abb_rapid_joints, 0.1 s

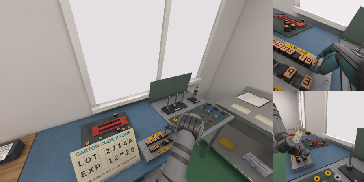R joints 60 50 -8 86 60 67 -92, 366 -323 54, 4 47 -88, 100 -1 4, 13, tips 12 22 104, 13 56 105, 5 38 52. Torso joints 586. Base. Head -26 31. Camera 20 117 741, 77 -38 -52, -45 -90 0
MoveAbsJ [59.7,50.1,-7.5,86.1,59.8,66.7,-91.9], vmax, fine, tool0;
g_MoveTo 12.6;
Set_thumb [12.2,21.9,104.0];
Set_index [12.8,56.4,105.2];
Set_middle [5.5,37.8,52.4];
Set_torso [585.6];
Set_base [0.0,0.0,0.0];
Set_head [-26.4,31.3];

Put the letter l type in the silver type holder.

MoveAbsJ [56.6,43.6,-7.4,90.9,59.0,64.8,-89.4], vmax, fine, tool0;
g_MoveTo 15.1;
Set_thumb [12.2,19.4,104.0];
Set_index [12.7,57.8,105.2];
Set_middle [5.4,37.4,53.1];
Set_base [0.0,0.1,0.0];
